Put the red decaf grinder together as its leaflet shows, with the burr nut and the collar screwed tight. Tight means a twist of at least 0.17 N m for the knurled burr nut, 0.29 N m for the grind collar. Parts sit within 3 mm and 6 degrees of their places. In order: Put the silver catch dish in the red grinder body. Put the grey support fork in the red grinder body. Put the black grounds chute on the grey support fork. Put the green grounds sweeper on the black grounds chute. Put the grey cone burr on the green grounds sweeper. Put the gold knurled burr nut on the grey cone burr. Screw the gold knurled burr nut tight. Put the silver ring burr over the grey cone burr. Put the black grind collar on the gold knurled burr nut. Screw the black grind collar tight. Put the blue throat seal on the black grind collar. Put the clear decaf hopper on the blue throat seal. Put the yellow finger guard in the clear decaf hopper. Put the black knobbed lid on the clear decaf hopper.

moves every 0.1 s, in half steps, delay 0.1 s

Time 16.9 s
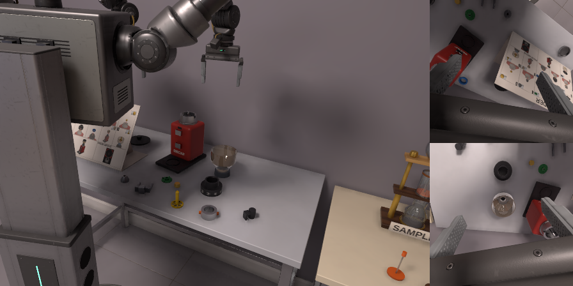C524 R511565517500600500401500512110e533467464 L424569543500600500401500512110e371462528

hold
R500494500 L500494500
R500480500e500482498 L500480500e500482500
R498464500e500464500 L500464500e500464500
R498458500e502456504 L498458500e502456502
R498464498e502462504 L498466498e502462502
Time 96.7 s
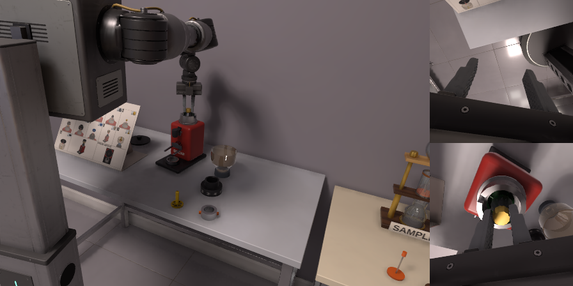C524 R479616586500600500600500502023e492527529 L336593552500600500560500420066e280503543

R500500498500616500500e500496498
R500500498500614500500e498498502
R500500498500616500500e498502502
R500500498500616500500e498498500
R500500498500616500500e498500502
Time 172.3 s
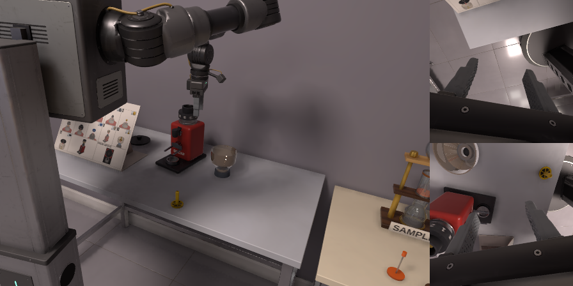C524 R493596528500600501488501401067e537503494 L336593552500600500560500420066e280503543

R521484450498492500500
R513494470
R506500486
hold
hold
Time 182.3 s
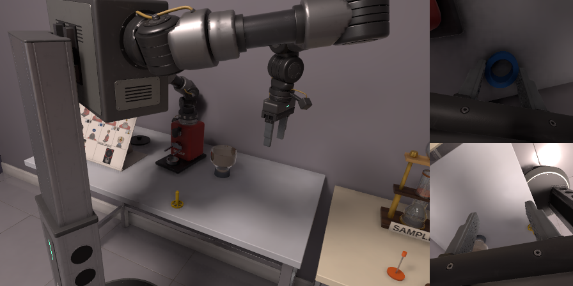C524 R552593461500600500436500423067e569502407 L475674627500600500443500582044e442569587

hold
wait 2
L500490498
L500474498
L500448500
L500424496
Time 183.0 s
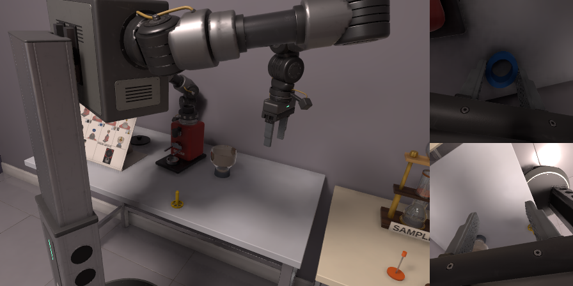C524 R552593461500600500436500423067e569502407 L475672626500600500443500582043e439567591

L502404490500502500500e445428561
L504392484500506500500
L506388478498520500500
L506388476498534500500
L505390472498542502500
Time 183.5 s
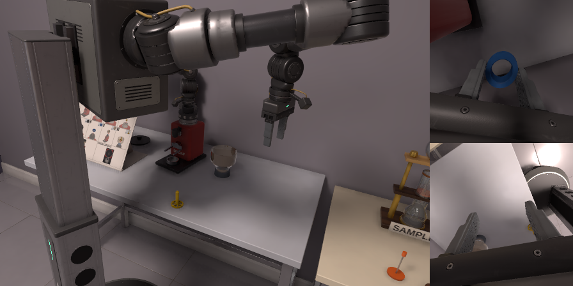C524 R552593461500600500436500423067e569502407 L476648624500600501449500586043e426549606

L505390470498544502500e488422520
L507392466498546500500e492410516
L505392462498546500500e498398512
L505392458498548502500e504388504
L503396454500546502500e506388496
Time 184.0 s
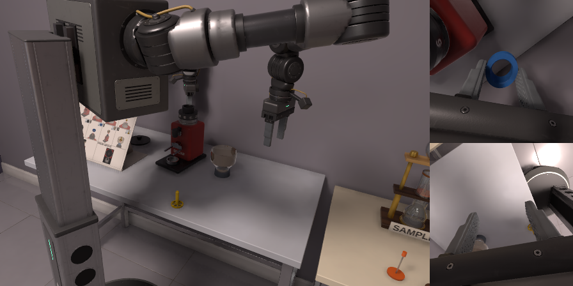C524 R552593461500600500436500423067e569502407 L478620616501600500485500599043e421528611

L503406444500544502500e504406492
L503418434498544502500e508422488
L505448426498542502500e516440486
L505478422498538502500e524464486
L503510424498532502500
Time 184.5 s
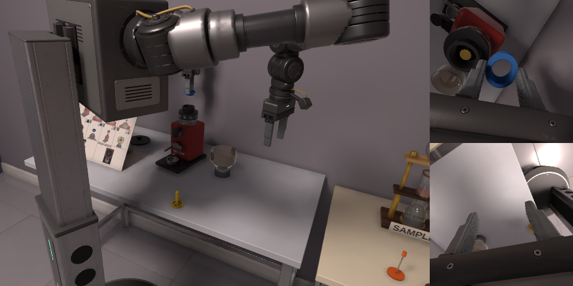C524 R552593461500600500436500423067e569502407 L479598601501600501525499597043e423506609

L499530432498526502500
L497534454500516500500
L498526474
L498514488
L498506496498500500500
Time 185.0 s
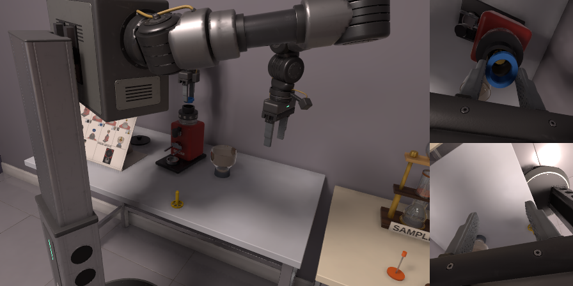C524 R552593461500600500436500423067e569502407 L479603586500600501543499590043e428507607

hold
hold
hold
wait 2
L500500500
L502506500
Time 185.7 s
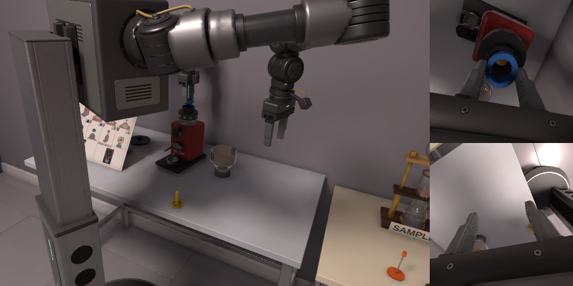C524 R552593461500600500436500423067e569502407 L479604586500600500543500590043e428508607

L502510500
L502512500
L502512500502500502500
L502512500
L500512500500500500500
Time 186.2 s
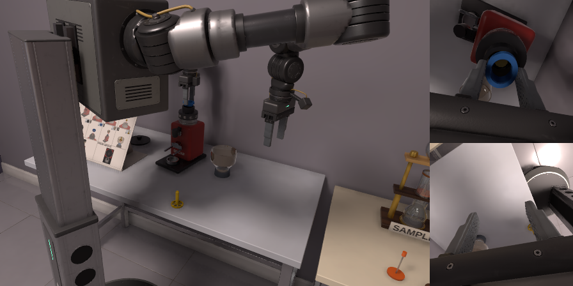C524 R552593461500600500436500423067e569502407 L479606586499600501543500590043e429510607

L500512500
L498512500
L500510500
L500510500
hold
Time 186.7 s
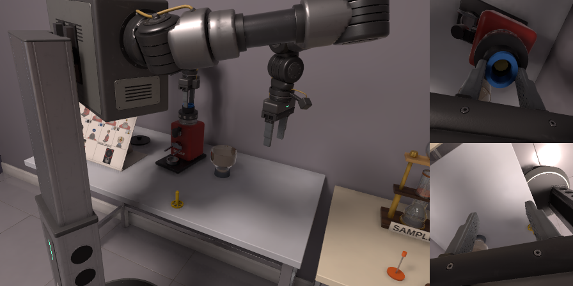C524 R552593461500600500436500423067e569502407 L479609586500600500543500590043e430512607

L500504498
L500500500
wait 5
L500500498500500500522
hold
hold
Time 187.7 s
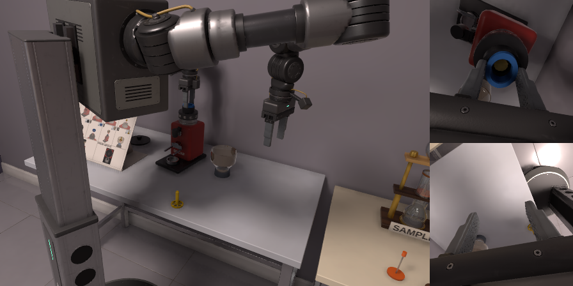C524 R552593461500600500436500423067e569502407 L479610586500600500543500590051e430512607

hold
hold
hold
L500490500
L500480500500502500500
L508474492500508500500
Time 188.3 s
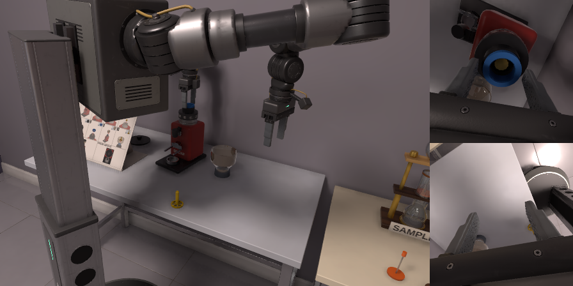C524 R552593461500600500436500423067e569502407 L479608586500600500543500590065e430512607

L520476482502516500490
L539486463502530500500
L553500449502540498482
L561516435502550498500
L561530429502556498492e577510455
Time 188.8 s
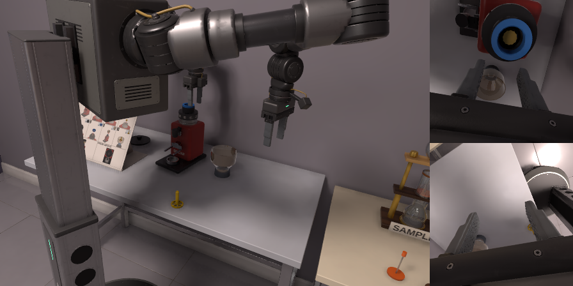C524 R552593461500600500436500423067e569502407 L488605577501600501563498578047e438509603

L555544427502558498500
L549554429502558496491
L543562429502558496500
L541564435502556496496
L535562445500550496500
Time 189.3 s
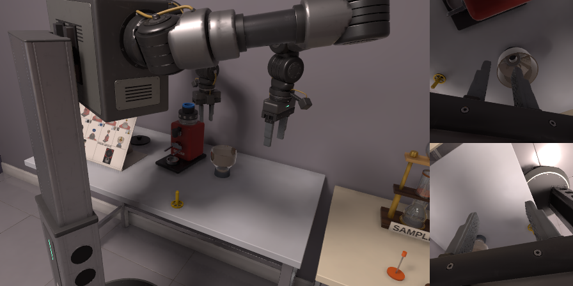C524 R552593461500600500436500423067e569502407 L501618559504600502593496535027e456516591

L525554460500540496500
L516540476500528498500
L508526488500518498500
L502514498
hold
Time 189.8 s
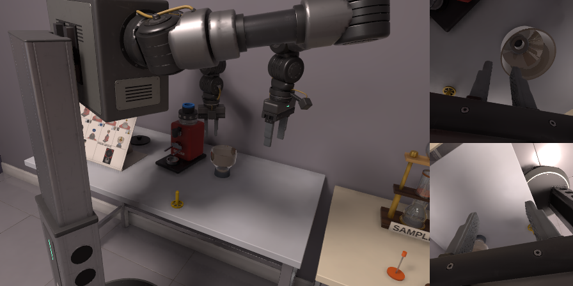C524 R552593461500600500436500423067e569502407 L506630551506600501600494508027e464525583

hold
hold
L500508500
L500520500
L502540500e508528490
L506556502e506536488
